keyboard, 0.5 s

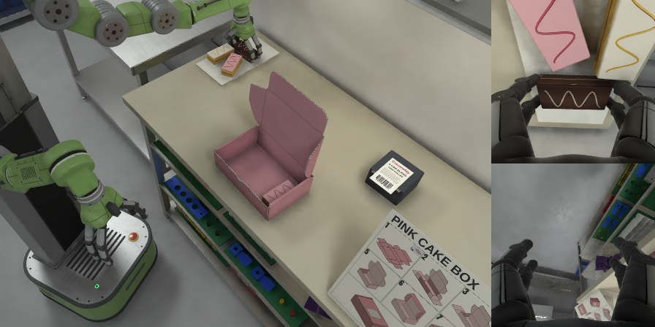R -276 911 482, 22 97 -11, 44 0 90, 120, tips 18 -68 147, 18 68 147, -18 68 147, -18 -68 147. L 22 1049 1367, 10 99 10, -69 0 72, 98, tips 19 59 147, 18 -55 147, -18 -56 146, -18 59 146. Base. Camera 1958, 2 79 61, 100 -2 0

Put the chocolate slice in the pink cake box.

L> r23 x17 thumb 0 -11 1 index 0 12 1 middle 0 15 1 ring 0 -14 1
